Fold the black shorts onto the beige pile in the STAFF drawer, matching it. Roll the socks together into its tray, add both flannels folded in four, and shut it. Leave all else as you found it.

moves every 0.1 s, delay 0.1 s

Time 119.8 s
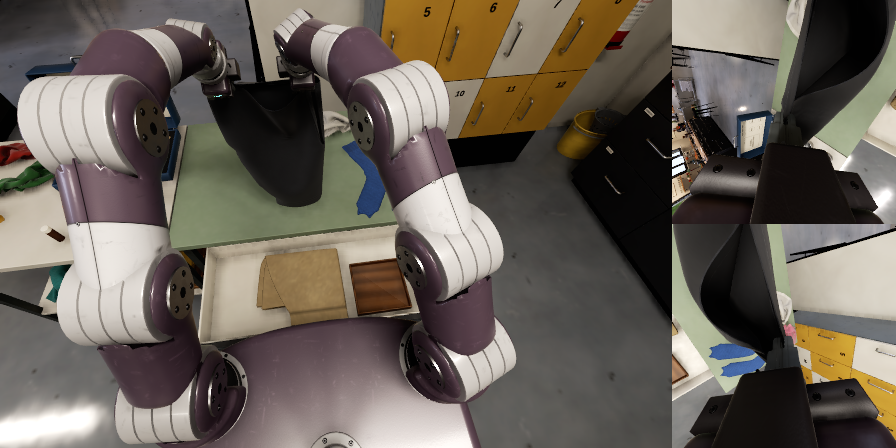C558 R478608417491574566490433574003e514553318 L436608412491574566510567426004e444547305 E492558

hold
hold
hold
hold
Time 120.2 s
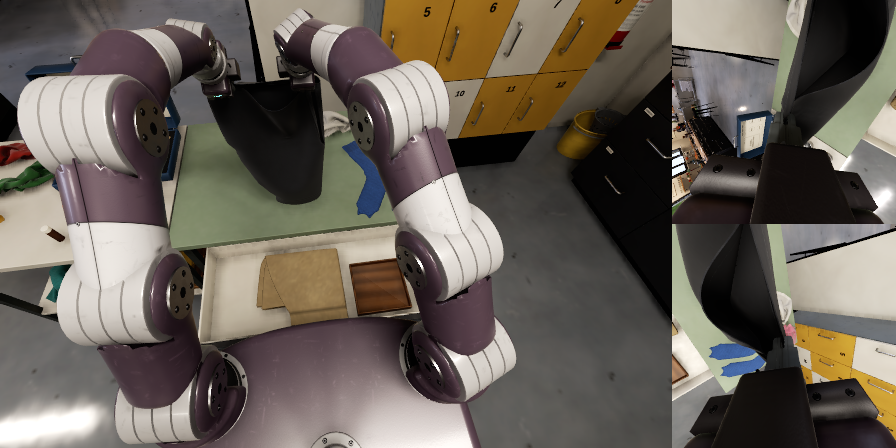C558 R478608417491574566490433574003e514553318 L436608412491574566510567426004e444547305 E492558

R499498507502500500500 L498499507502500500500
R496499515504500501500 L495499515504500501500
R494500519505500501500 L493500519505500501500
R494500519506500501500 L493500519505500501500
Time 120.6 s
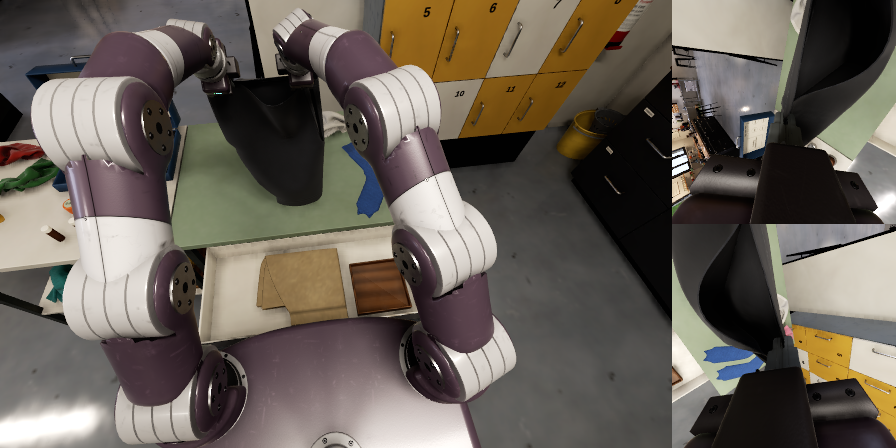C558 R476608422491572568490431572003e513556320 L435608417491572569509569428004e444549308 E492558

R495498517506500501500 L494499518506500501500
R495497516506500501500 L494498516506500501500
R495498516505501500500 L494498516505500501500
R495499517505501500500 L494498517505500501500
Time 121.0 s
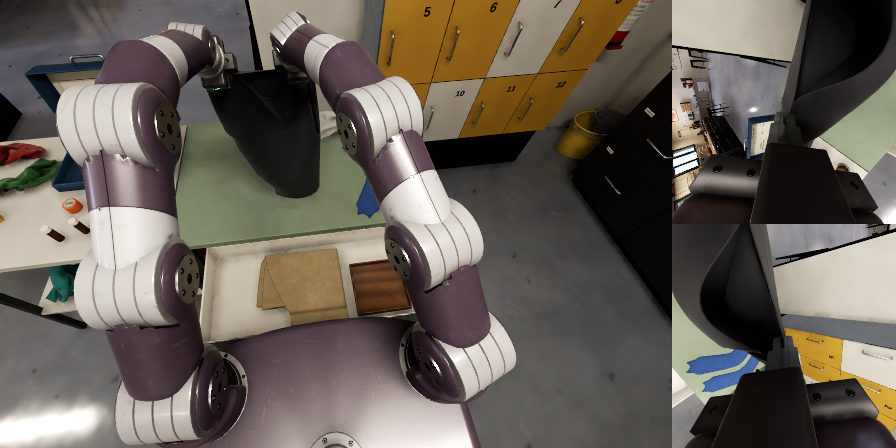C558 R473608430490567574491426566003e511562325 L432609425490567574508574434004e443554313 E492558

R495499519506500501500 L494500518505499501500
R496500517505500501500 L495500516505500500500
R498503508 L497503508503500500500
R500506500501500500500 L500506500
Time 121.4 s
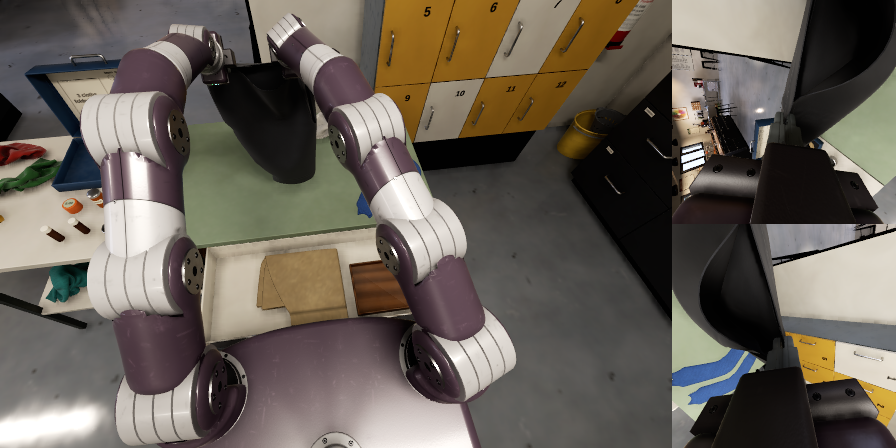C558 R471609438490562577492422562003e508571330 L430610433490562578508578438004e441560318 E492558

R502507495500500500500 L501507496499500500500
R502509495499500500500 L501508495
R502509496499500500500 L501509496499500500500
R502509496498500500500 L501510496498499500500
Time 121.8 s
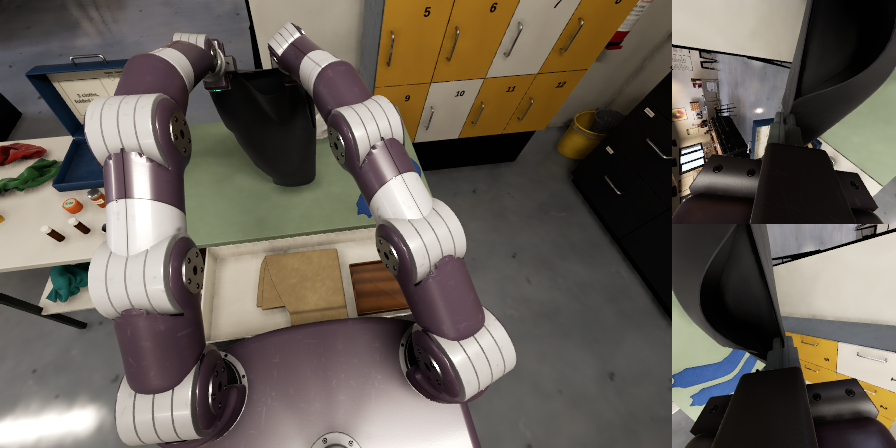C558 R471613438490563577492422563003e508572331 L430614432490563577508577437004e441561319 E492558

R503509489498500499500 L502509490497500500500
R504508482497500499500 L503508483497500500500
R504505478497500500500 L503505478497500500500
R504506478496500500500 L504506478497500500500
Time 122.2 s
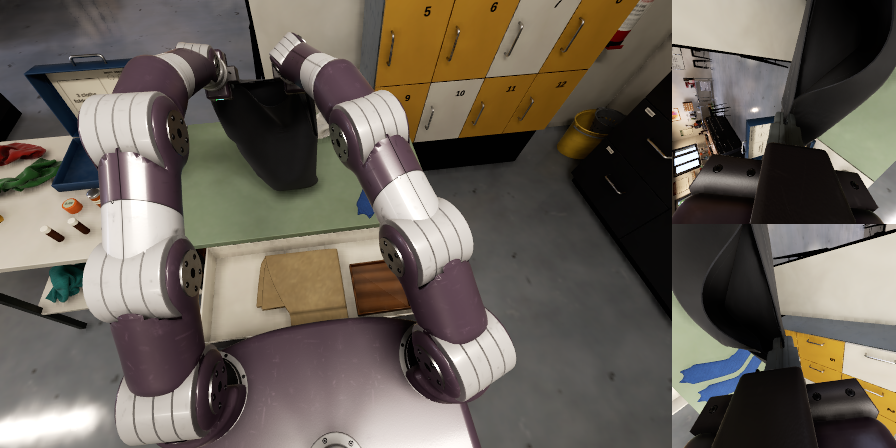C558 R472617432490566574491425566003e509569328 L430618427490566574508575434004e441560317 E492558

R504507479496500499500 L503507479496500499500
R503508481496501499500 L503508481496500499500
R503508481496501499500 L503508481496500500500
R504507480497500499500 L503507480496500500500
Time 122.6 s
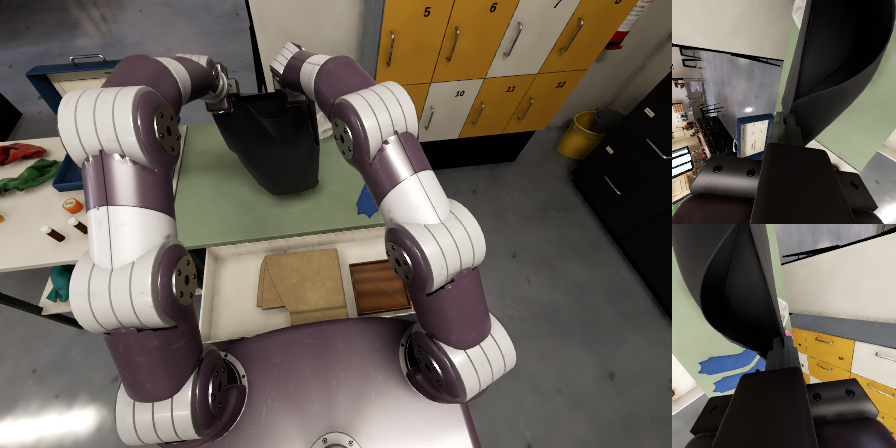C558 R473621424491570570491429570003e510563325 L431622419491570571509571430004e442555313 E492558

R504507479497500500500 L504507479496499500500
R504507479496500500500 L504507479496499500500
R504509479495500499500 L504510479496500499500
R503512479495500499500 L503512479495500499500
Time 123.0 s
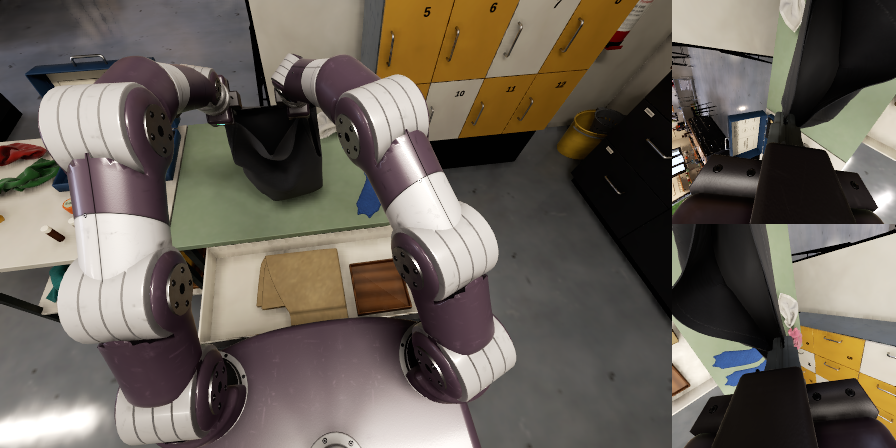C558 R474625416491574567491433574003e511559320 L433625410491574566510567426004e442551309 E492558

R503513479495500499500 L503513480494500499500
R504513479494500499500 L504514479494500499500
R504513478494500499500 L504513479495500500500
R504512478495500500500 L504512479495500500500
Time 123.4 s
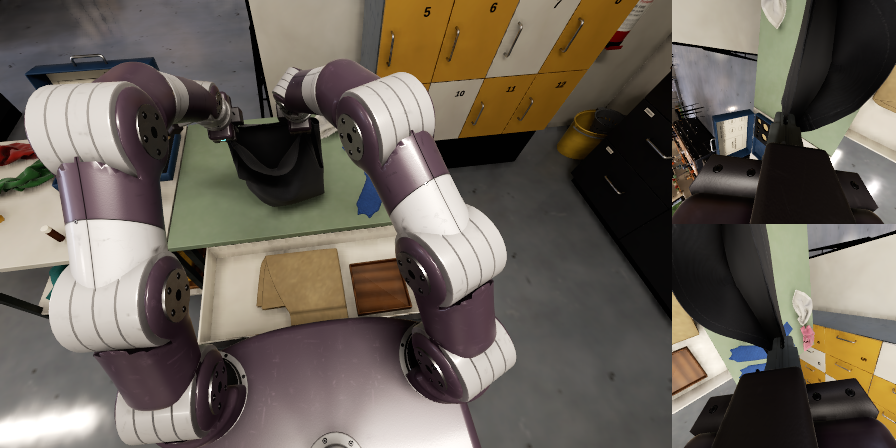C558 R475631407492580560490439579003e511556317 L434632401492579560511561421004e443550306 E492558

R504513478495500499500 L504512478494500499500
R503513478494500499500 L503514478494500499500
R503513479494500499500 L503513479495500499500
R503513479495500499500 L503513479495500499500
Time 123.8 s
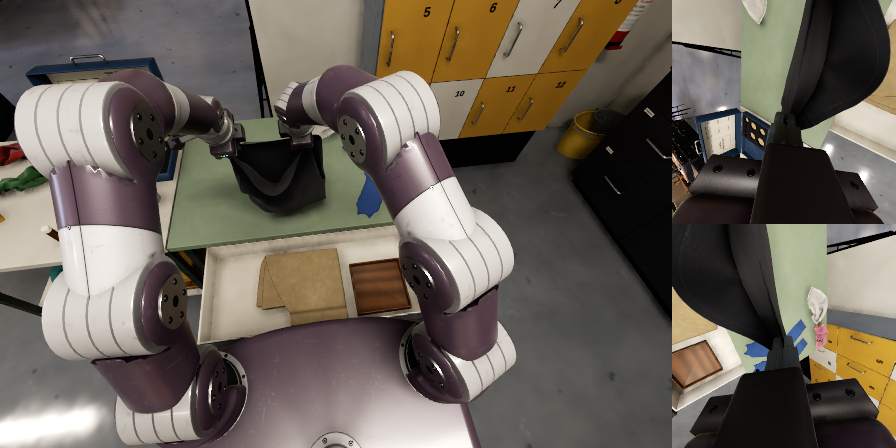C558 R476637398493584554489446583003e511554315 L435638393493584554511554417004e443548305 E492558

R504513478495500499500 L504513478494500500500
R504513478494500500500 L504513479494500500500
R504514479494500500500 L504514479494500499500
R503516480494500499500 L503516480494500499500
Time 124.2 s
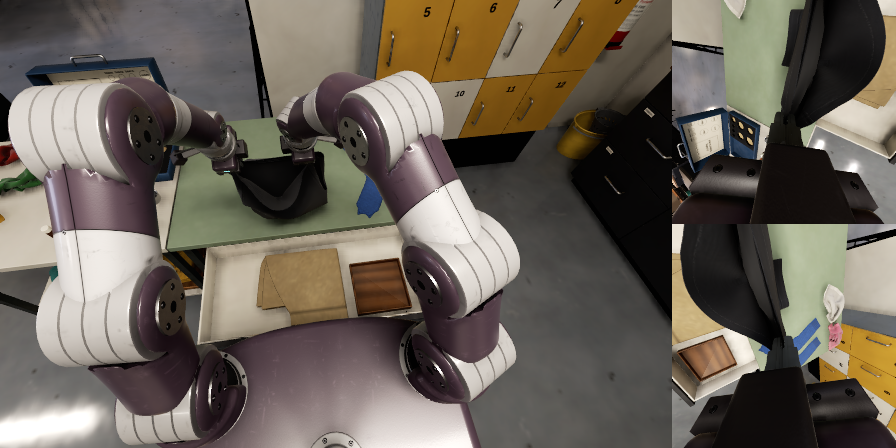C558 R477643389494588547489453587003e512553313 L436644384494588546511547412004e443547303 E492558

R503516480494500499500 L503516481495500499500
R503516480495500499500 L503516481495500499500
R503515480495500499500 L503516480494500500500
R503515480494500499500 L503515479494500500500
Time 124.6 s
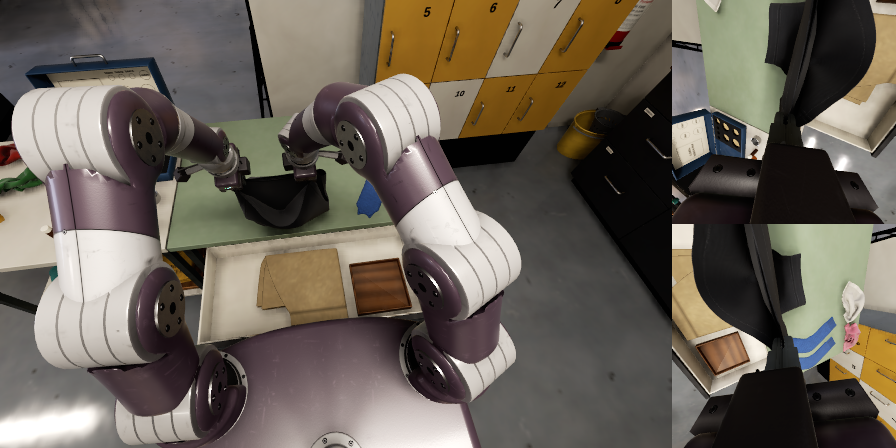C558 R478651380495592539488460591003e511554313 L437652375495592539512539409004e443548303 E492558

R504516480494500500500 L504515480495500499500
R504516480495500500500 L504516481495500499500
R503515480495500499500 L503516480494500499500
R503514481495500499500 L503514481495500499500
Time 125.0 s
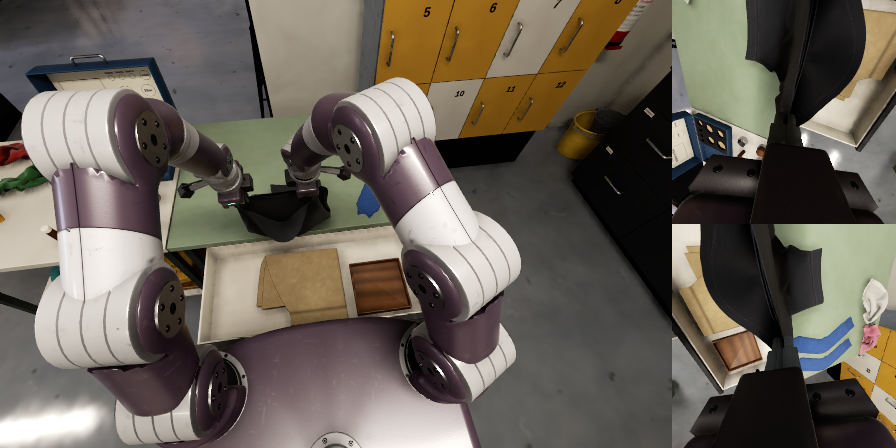C558 R480658372496595532488468594003e510555313 L438659367496595531512532406004e443549304 E492558

R502509488496500500500 L502508488497500500500
R501502495
hold
hold
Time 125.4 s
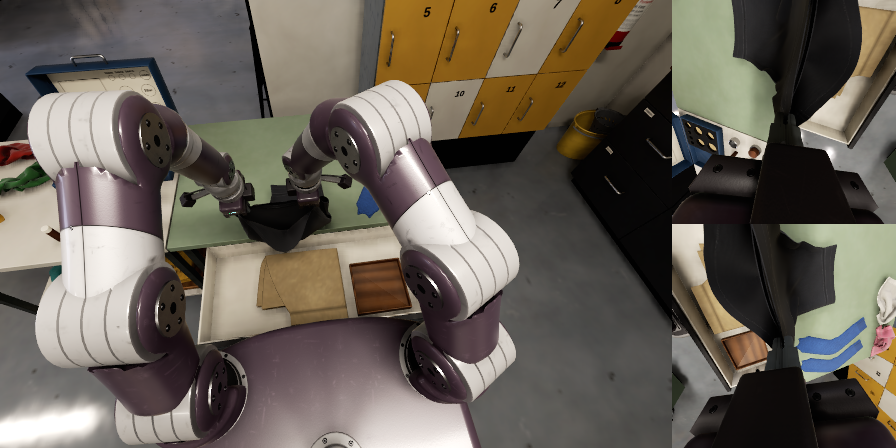C558 R480662368496596528488472595003e509556313 L439663363496596528512528405004e443550305 E492558

hold
hold
hold
L501499499499500500500
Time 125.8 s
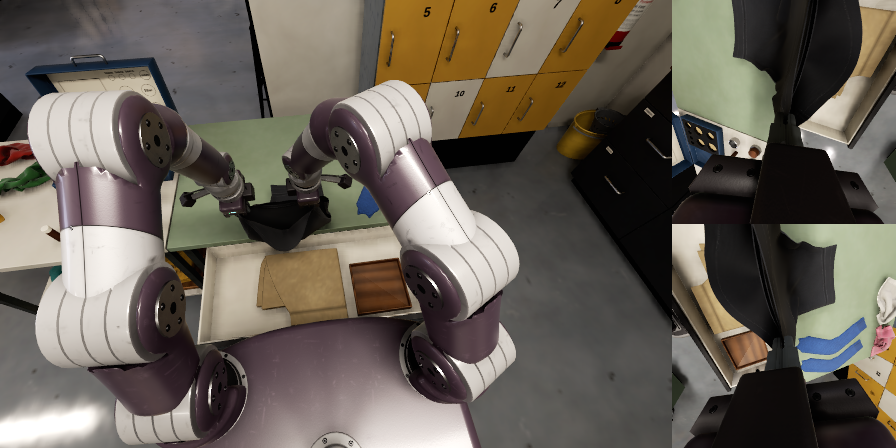C558 R480662368496596528488472595003e509556313 L439663363496596528512528405004e443550305 E492558

hold
hold
hold
hold
R505502490497500499500 L505503490498500500500
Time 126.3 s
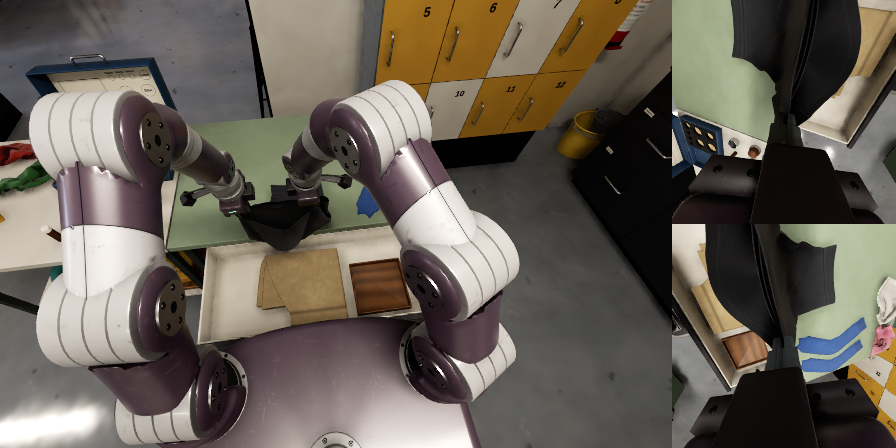C558 R480662368496596528488472595003e509556313 L439663363496596527512527405004e443550305 E492558

R510506482494500499500 L509506482495500499500
R512507479494500499500 L511506480494500499500
R513506479494500499500 L512506480494500499500
R513507480494500499500 L511506479494500499500
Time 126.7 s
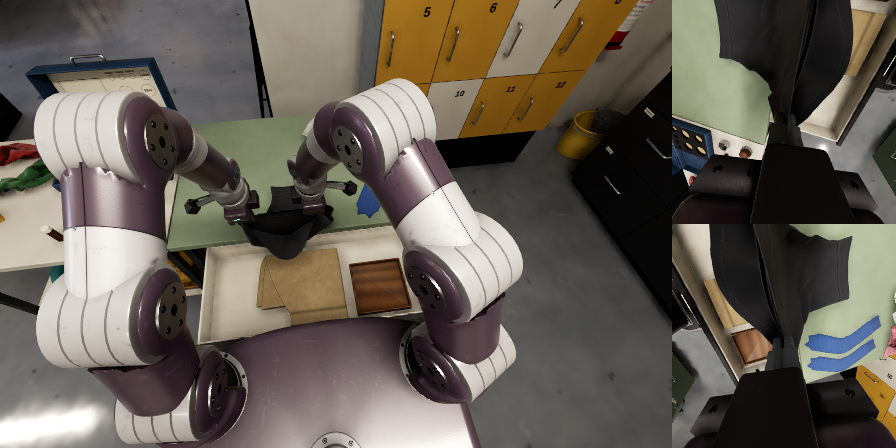C558 R484664361497598521487479597003e510555312 L442665356497598520513521403004e445550305 E492558

R511506481494500499500 L510506481494500499500
R506503488 L507504488
R502500496498500500500
R501499499
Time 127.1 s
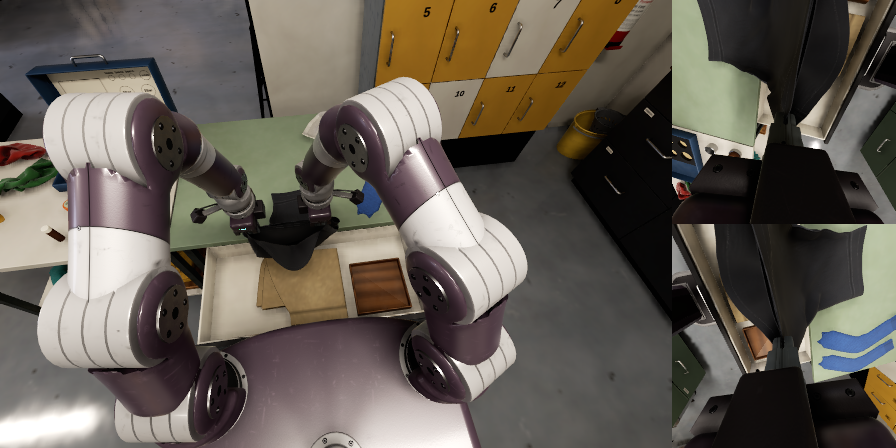C558 R487667355498599514487486598003e511554312 L445668350498599514513514402004e446551305 E492558

hold
hold
hold
hold
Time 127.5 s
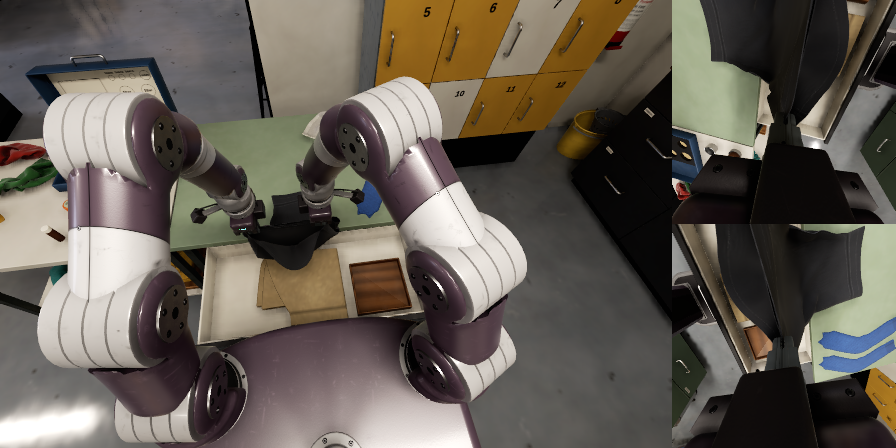C558 R487667355498599514487486598003e511554312 L446668350498599514513514402004e446551305 E492558

hold
R500503499e499503501 L500503499e500504501
R500508499e499509501 L500508499e500510501
R501514499e500515500 L500514499e500515500
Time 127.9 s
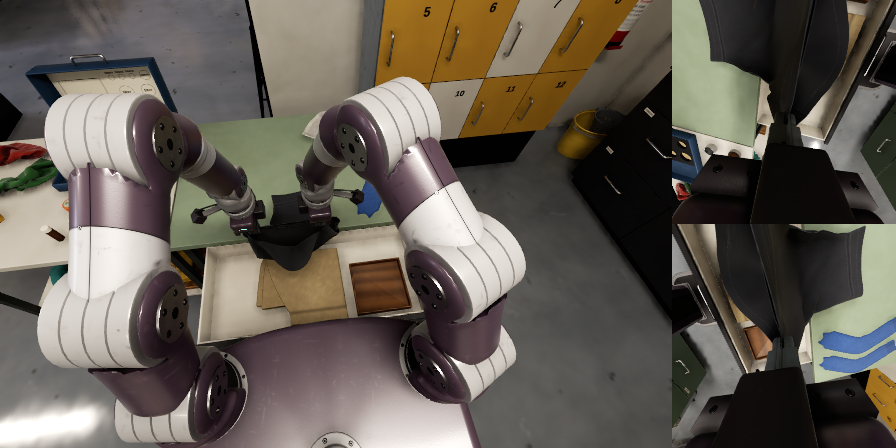C558 R487667356498599514487486598003e511554313 L445668350498599514513514402004e446550305 E492558

R501519499e500519501 L500518499e500519501
R501523499e498522502 L501522498e500522503
R500522499e498521502 L501522499e500522503
R500519499e499520501 L500520499e500521502
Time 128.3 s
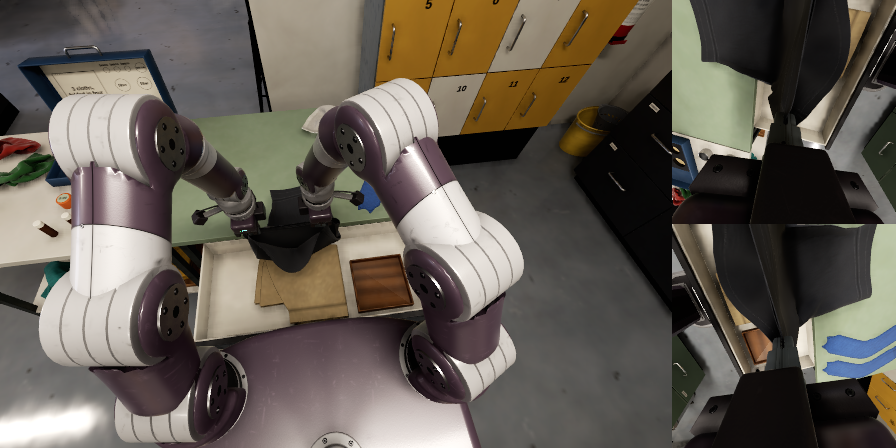C558 R487669356498599514487486598003e511554313 L445669350498599514513514402004e446550306 E492558

R501518499e500519500 L500518499e500519501
R501517498e500518500 L500517498e500519500
R501516499e500518499 L501516499e500518500
R501517499e500519500 L501517499e500519501
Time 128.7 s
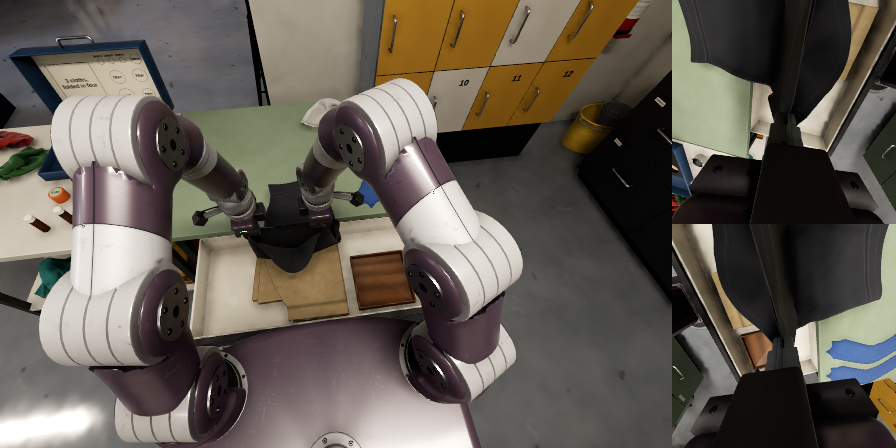C558 R487669355498599514487486598003e511554313 L445670350498599514513514402004e446551306 E492558

R501518499e500519500 L500518499e500519501
R500517499e500518500 L500517499e500519500
R500517499e499519500 L500518499e500519500
R501517499e500519500 L500517499e500519500
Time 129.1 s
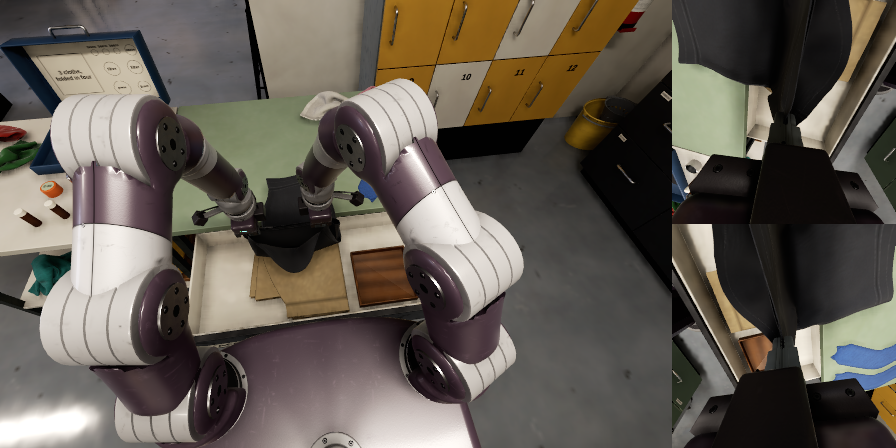C558 R487669355498599514487486598003e511554313 L445670350498599514513514402004e446551306 E492558

R501518499e500519500 L501517499e500519500
R501518499e499519500 L501517499e500519501
R500518499e499519500 L500517499e500519501
R500517499e499518500 L500518499e500519501
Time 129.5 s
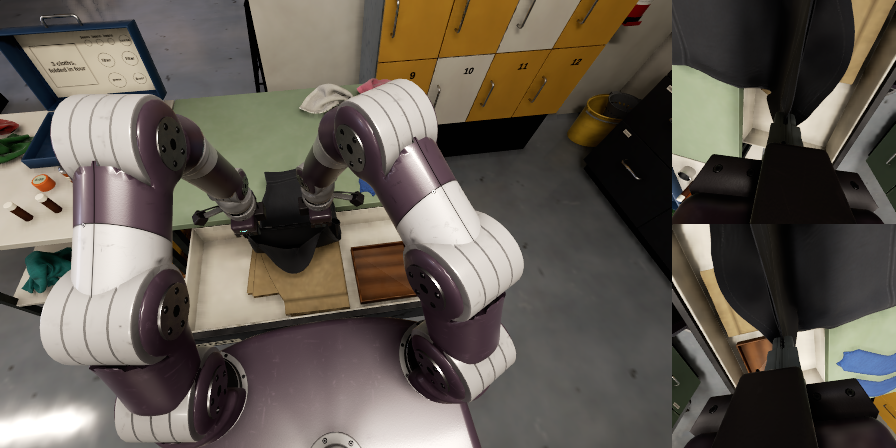C558 R487669356498599514487486598003e511554313 L445670350498599514513514402004e446551306 E492558

R501516499e500517500 L500516499e500518500
R501516499e500517500 L500515499e500518500
R501516499e500517500 L500516499e500518500
R500514499e500516499 L501514499e500517499
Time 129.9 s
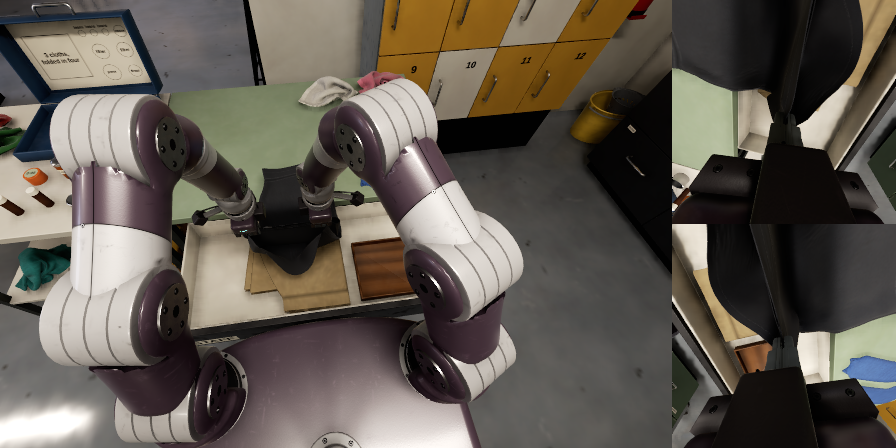C558 R487669355498599514487486598003e511554314 L445670350498599514513514402004e446551306 E492558

R500509499e502513497 L501509499e500513497
hold
L500500499499500500500
hold
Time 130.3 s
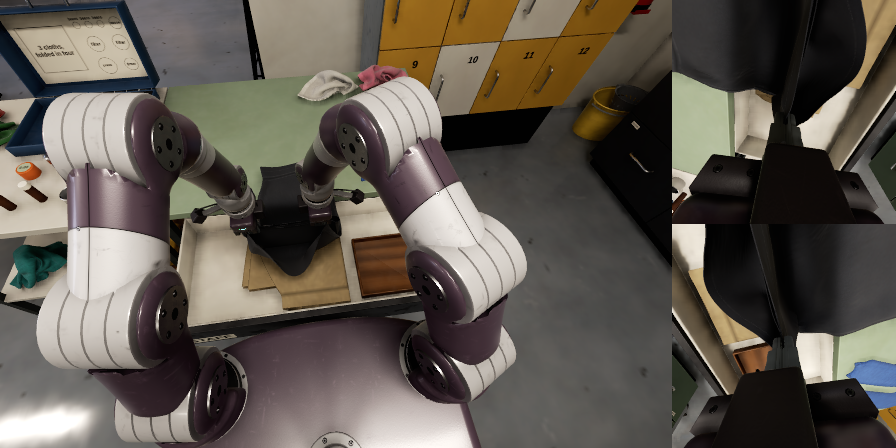C558 R487667355498599514487486598003e511554312 L445667350498599514513514402004e446551305 E492558

hold
hold
R501500499
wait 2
R503505495 L503505494
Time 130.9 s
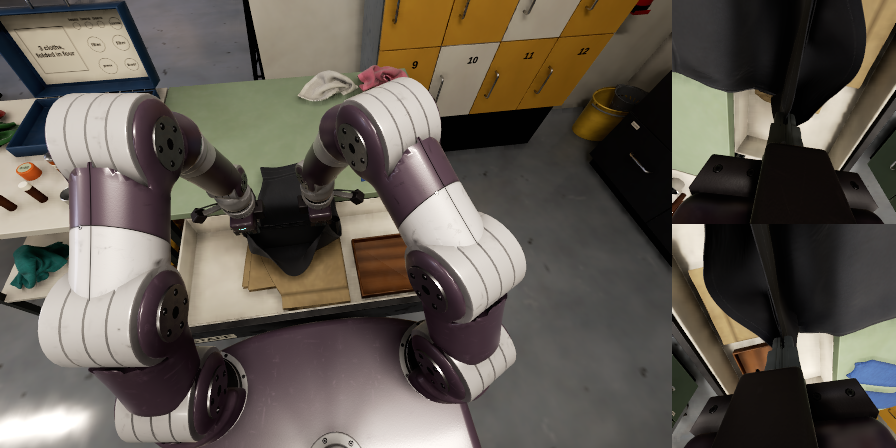C558 R487667356498599514487486598003e511554313 L445668350498599514513514402004e446551305 E492558

R505510490 L506510490
R506511488 L507511488
R507511488499500500500 L506512488499500500500
R507512488 L506512489
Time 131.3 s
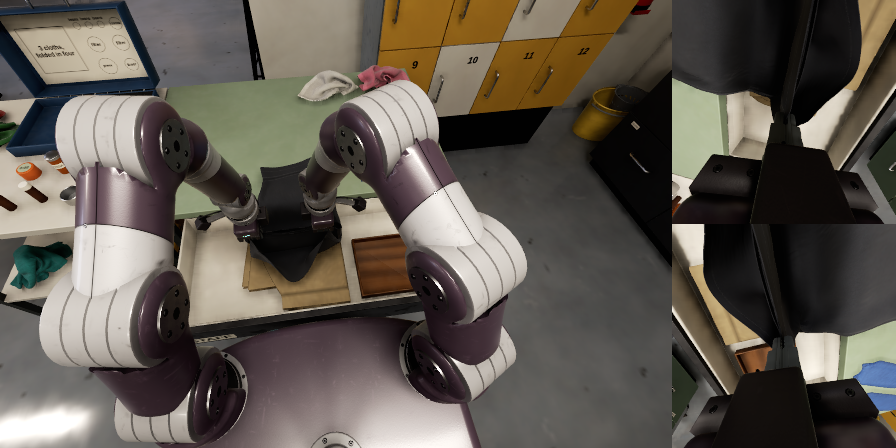C558 R489671352498599514487486598003e511555313 L447672347498599513513514402004e448552306 E492558

R507513488499500499500 L507512489499500500500
R506512489 L507512488
R506511488499500500500 L506511488499500500500
R507511488 L506511489
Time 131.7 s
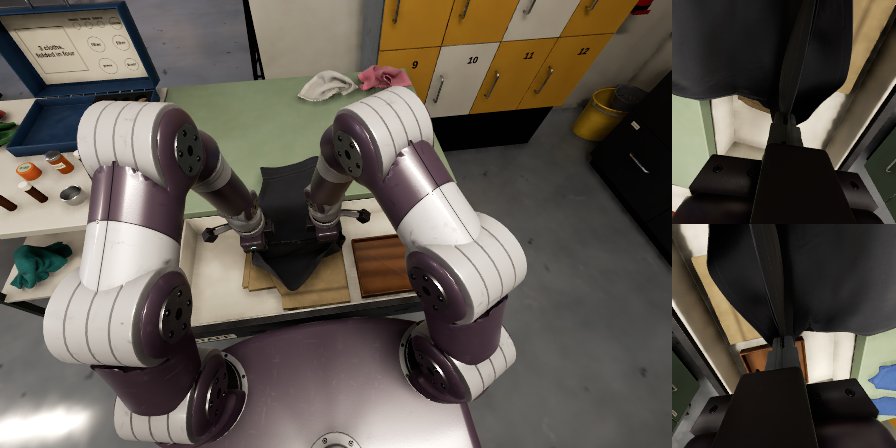C558 R492677347499599512487488598003e510558314 L450677342498599512513512402004e449555308 E492558

R507512488499501500500 L507512489
R507512489 L507512488499500500500
R506511489499500500500 L506511489
R503506493 L504506493
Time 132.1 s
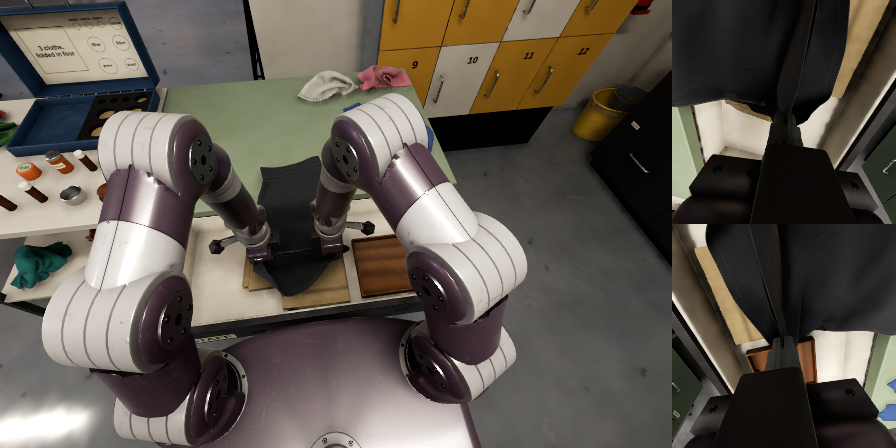C558 R494682343499599511488489599003e510561314 L452683337498599511513511401004e451559308 E492558

hold
R501499499 L500500498
hold
hold
hold
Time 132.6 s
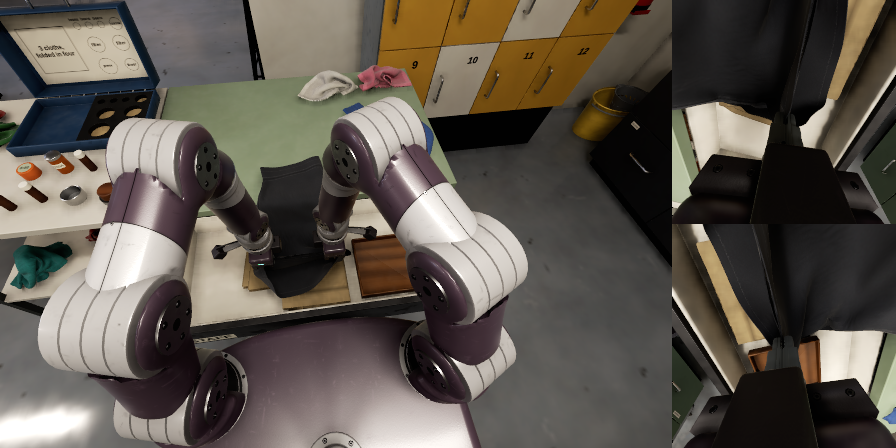C558 R495684341498599511487489599003e510561315 L453685336498599511513511401004e452560308 E492558

hold
R500500499
R498502496499500499500 L498502496499500500500
R495504493498500499500 L495504493498500499500
R494505492497500500500 L493505492497500499500
R494505492497500500500 L493505492497500500500
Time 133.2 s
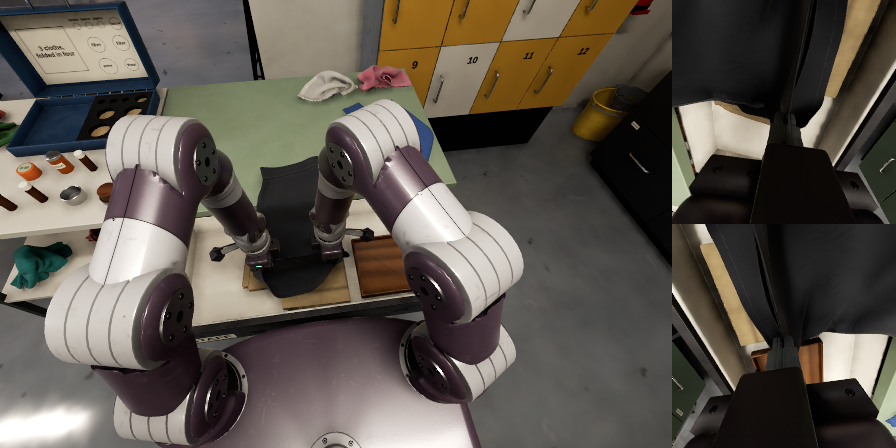C558 R494685340499600509487491599003e508562315 L452686334499600509513509401004e451561310 E492558

R494505492497500500500 L494505492497500500500
R495505491497500500500 L494505491497500500500
R495505491497500500500 L494505492497500500500
R494505492497500500500 L494505493497500500500
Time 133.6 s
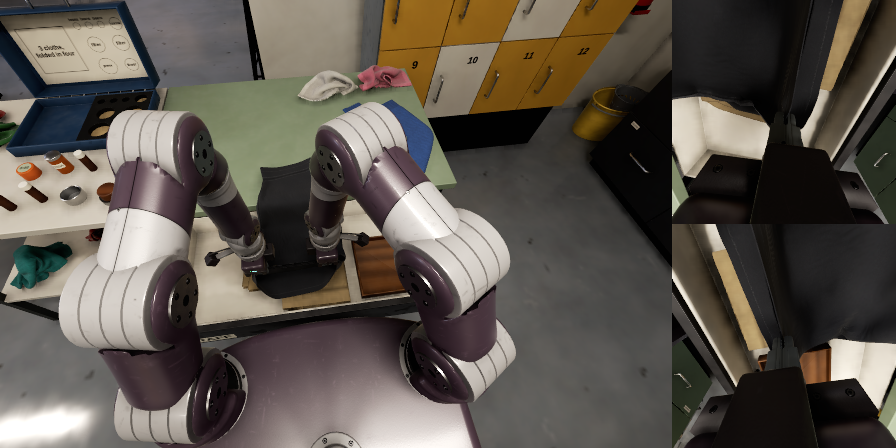C558 R491688336500600504487496599003e505564316 L449688331499600504513504401004e449562313 E492558

R494505493498500500500 L493505492497500500500
R495505492498500499500 L493505492498500500500
R495507492 L495507493
R496509493499500500500 L496509495
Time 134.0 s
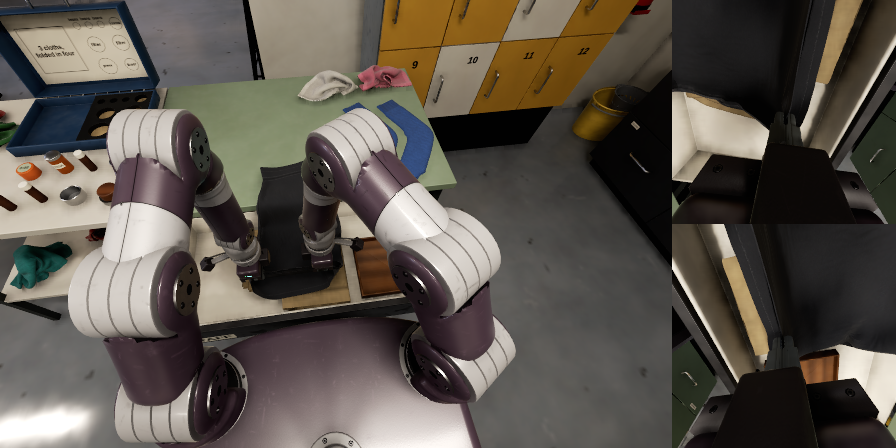C558 R488690333500600501487499599003e502566316 L446691327500600501513501401004e447564316 E492558

R497510493 L496509495
R496510494 L496510494
R496511494 L496510493
R496511493 L496510494
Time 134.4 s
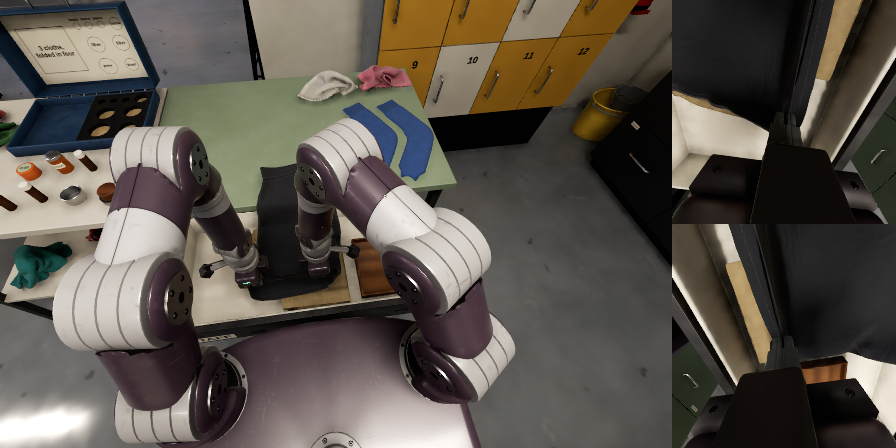C558 R486695331500600500487500599003e499570317 L444696325500600501513501401004e445568315 E492558

R496510493 L496510494
R497510494 L496510494
R499510495 L499509495
R502510496 L501509496
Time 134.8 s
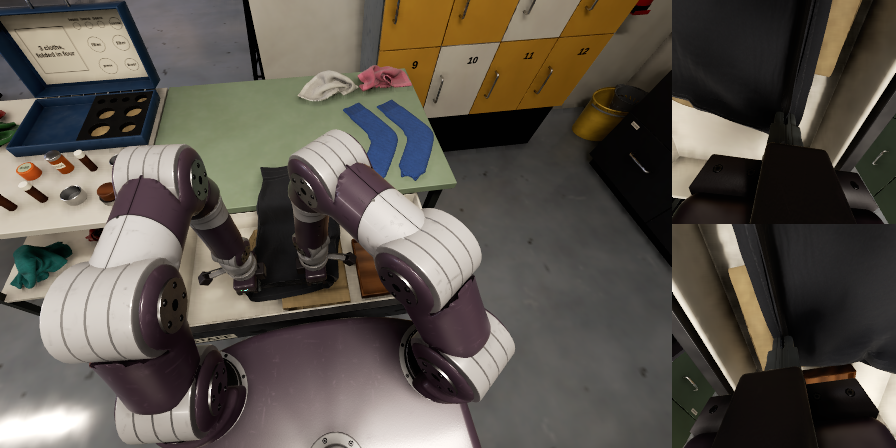C558 R485700328500600500487500599003e496575317 L443701323500600501513501401004e443574313 E492558

R503510497 L502510497
R503509497 L502509497
R502506498 L501505498
hold
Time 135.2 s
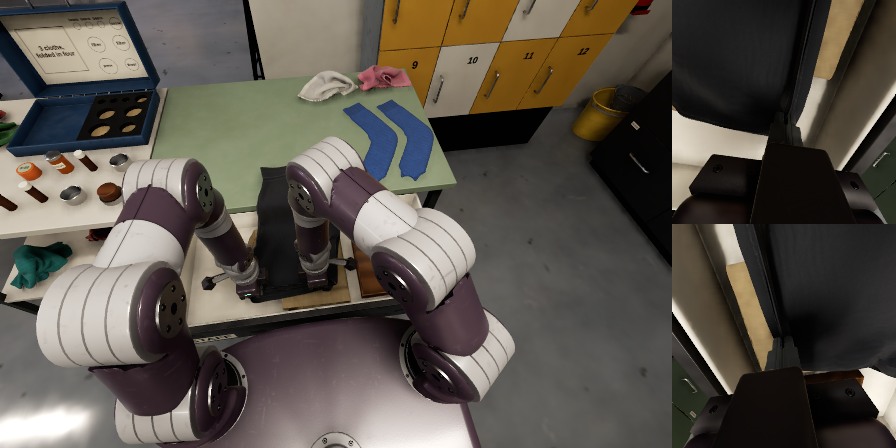C558 R485704327500600500487500599003e494578318 L443706322500600501513501401004e444578311 E492558

hold
hold
hold
hold
R501499498500500500532 L500498497499500500531
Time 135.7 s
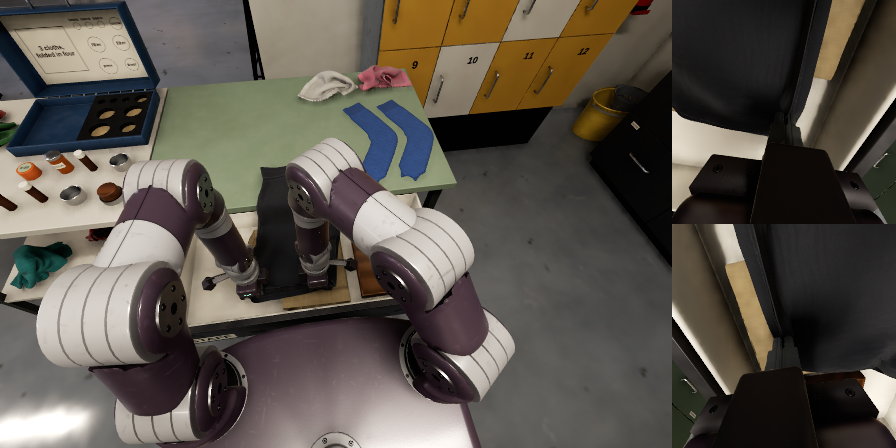C558 R485705327500600500487500599003e494579318 L443706322500600501513501401004e444579311 E492558

R501496496500500500534 L501495496500500500534
R501486497 L500486497
R501476499 L500475498
R502472500 L500471499
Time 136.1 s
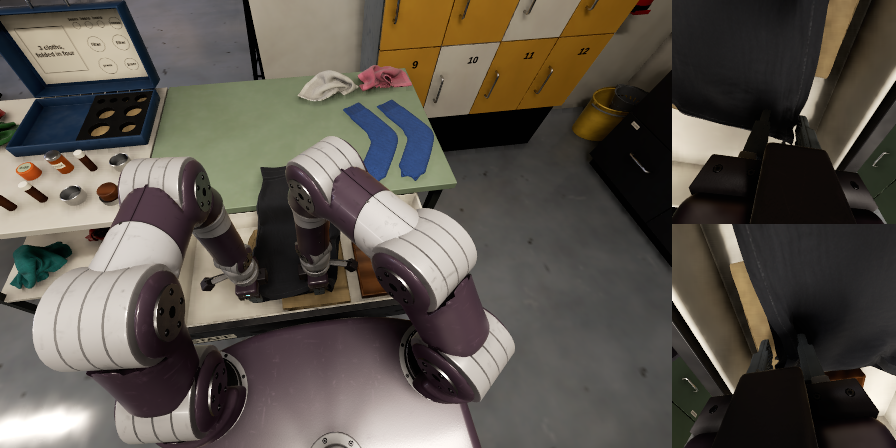C558 R486702326500600500487500599037e495576316 L443703320500600501513501401038e444576310 E492558

R503473503500500500505 L499471502499500500505
R509477511 L494476509
R516482519 L489482515
R517485521 L488485517
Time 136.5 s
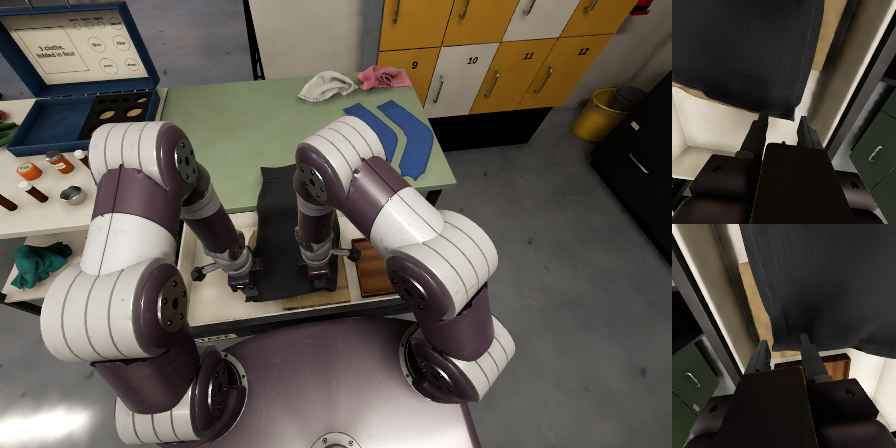C558 R487691329500600500487500599042e500566315 L442691323500600500513500401043e442563314 E492558

R515487518 L491488514
R513489514 L492489511
R512490513501500499503 L493489510500500500503
R512489515501500499505 L492489512500500499505
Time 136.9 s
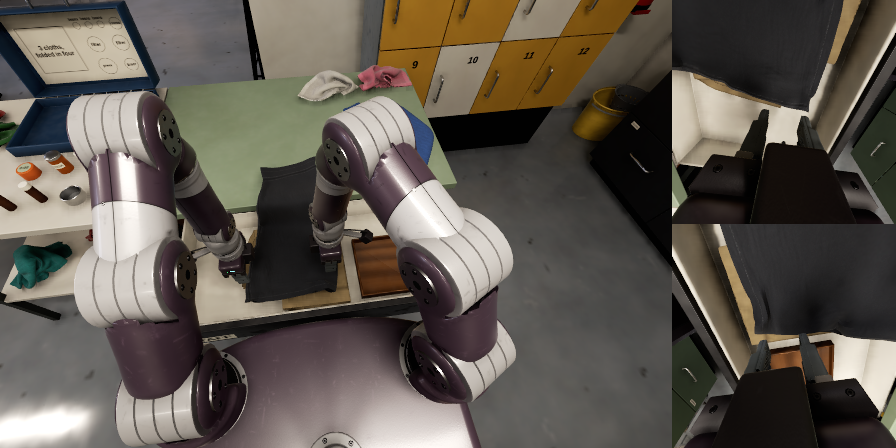C558 R494685337500600500487500599042e508562317 L437685329499600500513500401043e439558316 E492558

R517485522500500500500 L489484518
R522481528 L486480523
R525479530 L484479524
R525478530500500499505 L484479523500500501505
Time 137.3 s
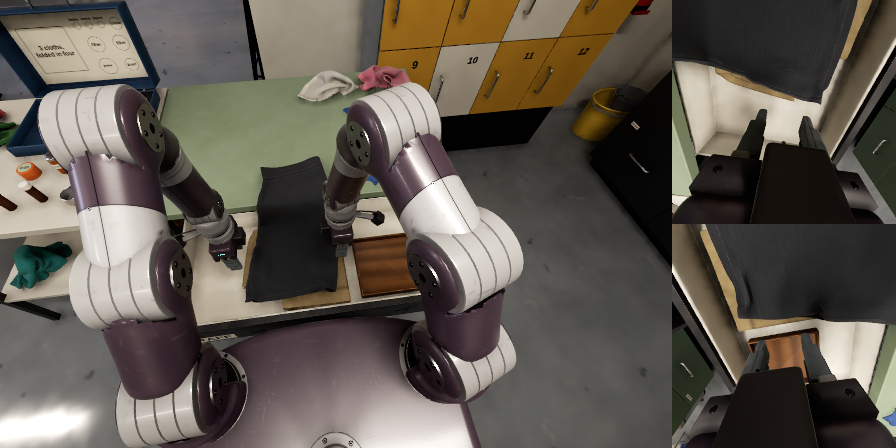C558 R501679346500600500487500599047e515559319 L432679337501600500513500401048e436555314 E492558

R524478529 L484478523
R524479529 L484478524501500500500
R525479530 L484479524
R522481527 L486481522
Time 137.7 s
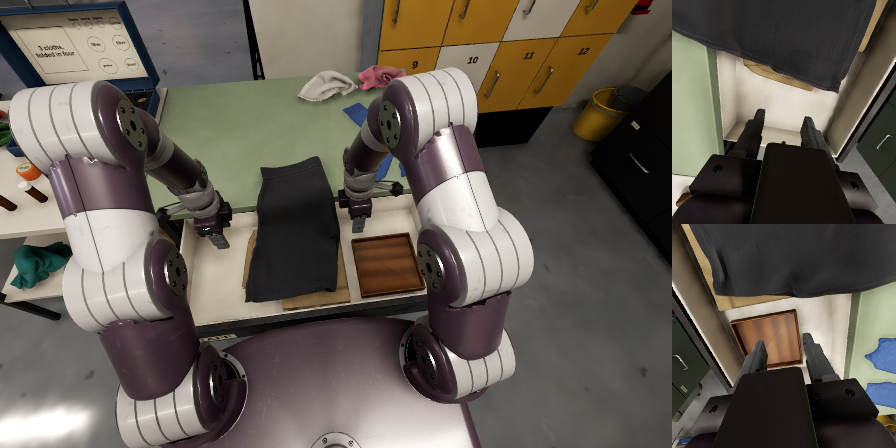C558 R512669360500600500487500599052e524556321 L425669348500600500513500401053e433552311 E492558

R513489516 L492489512
R504496504501500500503 L497496503500500501503
hold
hold
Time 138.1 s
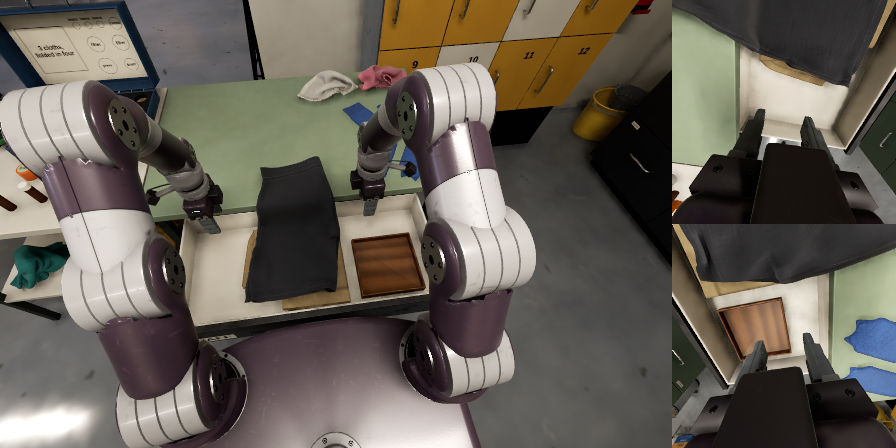C558 R518664367500600500487500599056e528555322 L421665354500600500513500401056e432552311 E492558

hold
hold
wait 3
R500500500
hold
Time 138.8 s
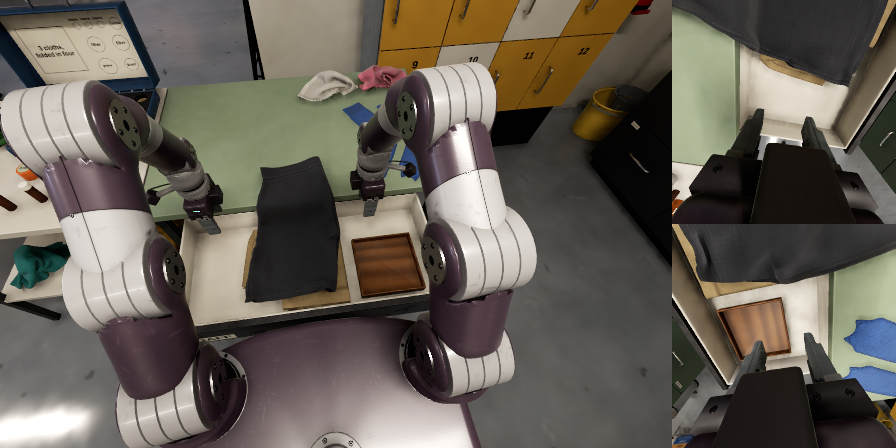C558 R518664367500600500487500599055e528555322 L421665354499600500513500401056e432552311 E492558

hold
R500499499
B504501500
B514502500
B526504500
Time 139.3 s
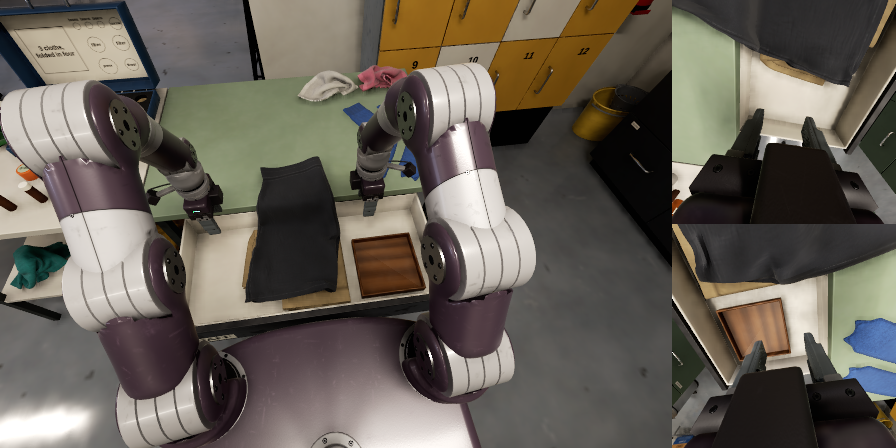C558 R518664368500600501487499599055e528555323 L421664355499600500513500401056e432552312 E492558

B538506501
B547508501
B553509501
B556510501
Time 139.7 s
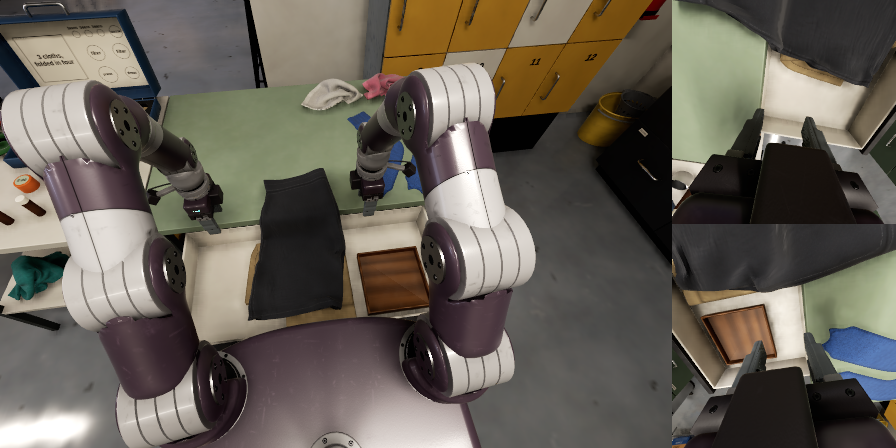C558 R518665368500600501487499599055e528555323 L421664355499600500513500401056e432553312 E492558

B555509501
B550508501
B542507501
B532505500
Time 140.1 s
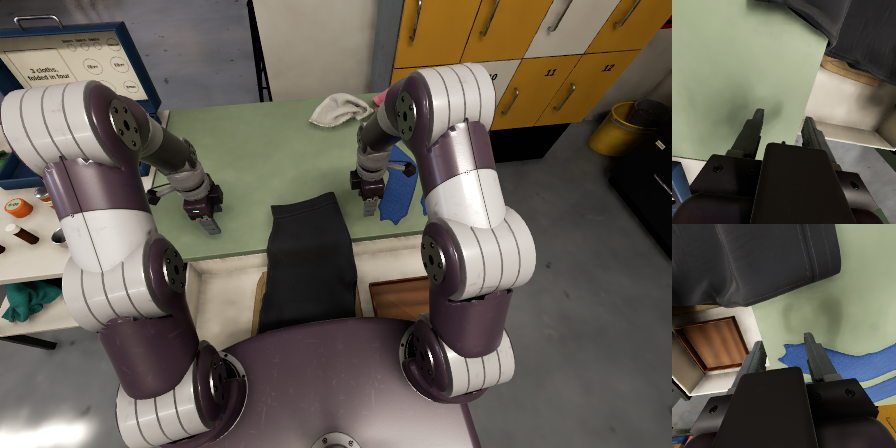C558 R518665367500600500487500599055e529555321 L421665354500600500513500401056e433552310 E492558

B520503500
hold
hold
hold
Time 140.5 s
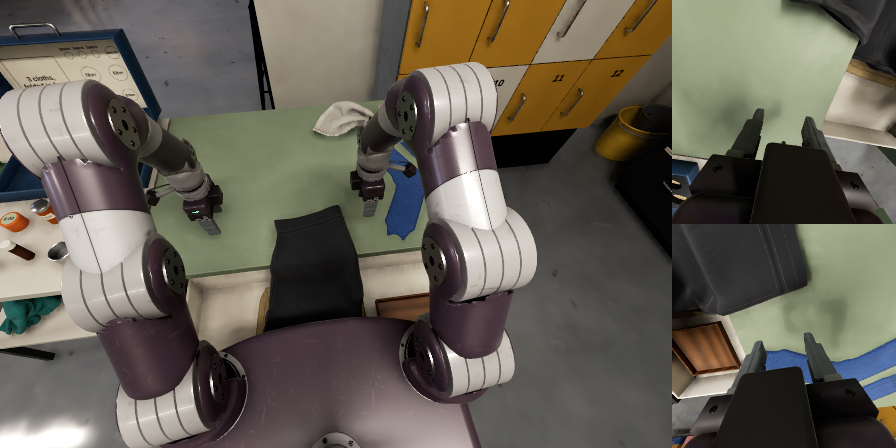C558 R518665366500600500487500599055e529555320 L421665353500600500513500401056e433552309 E492558

hold
L500501502
hold
hold
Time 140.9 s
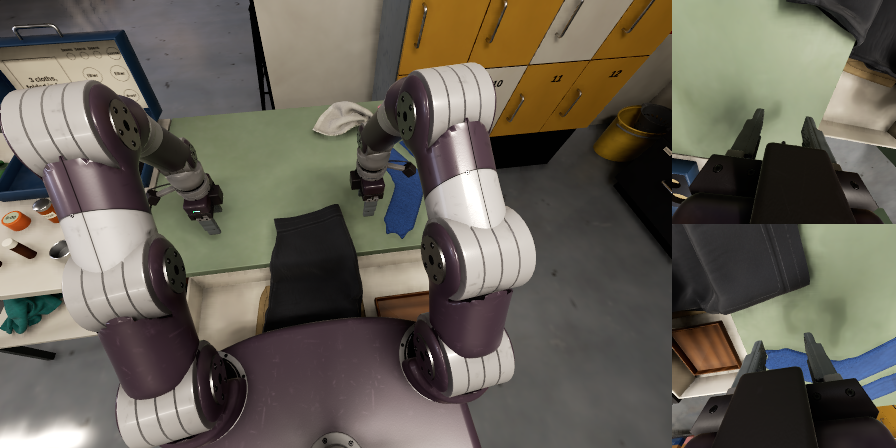C558 R518665367500600500487500599055e528555322 L421665354500600500513500401056e432552311 E492558

hold
R492501499499499500500 L517502501499499500500
R482504501497498499503 L533505504497498499503
R479506502497497499500 L538506506497498499500
